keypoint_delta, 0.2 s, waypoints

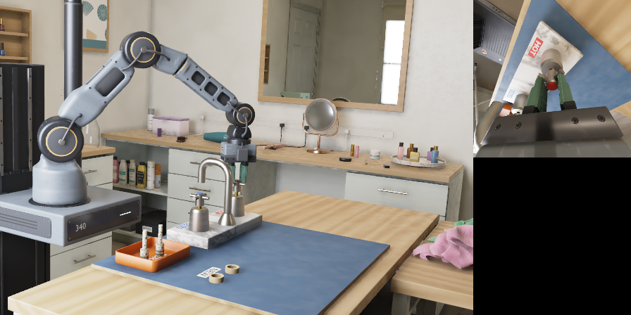R 17 315 1650, 1 100 0, 96 -1 27, 22. Base. Camera 470, 1 15 99, 100 -5 0

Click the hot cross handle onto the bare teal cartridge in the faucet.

R500506500521500506479500494
